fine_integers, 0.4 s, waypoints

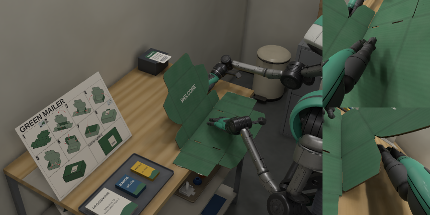R 631 -154 787, 9 42 -90, 33 84 43, 29, tips 55 104 74, 27 143 97, 4 153 102, -18 144 97, -39 121 88. L 417 36 797, 11 -6 -99, -74 66 -12, 24, tips 55 -104 75, 27 -143 97, 4 -141 113, -18 -145 98, -39 -120 88. Base. Camera -69 1288 1954, 43 -67 -60, -85 -53 -1
63082,-15389,78652,5353,30029,6943,2919,5522,10411,7449,2708,14326,9697,422,15335,10169,-1762,14440,9722,-3929,12091,8789,41683,3649,79702,-12509,28008,-1573,2384,5510,-10355,7479,2666,-14347,9685,413,-14132,11325,-1753,-14492,9761,-3923,-12047,8838,0,0,0

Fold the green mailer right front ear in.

62731,-24185,79068,7978,28844,6199,2959,5622,10411,7449,2717,14338,9683,417,15337,10165,-1757,14442,9718,-4024,12295,8503,44054,6463,81214,-6299,30005,309,2930,5511,-10358,7471,2662,-14252,9682,431,-15323,10229,-1746,-14473,9795,-4029,-12299,8480,0,4,0
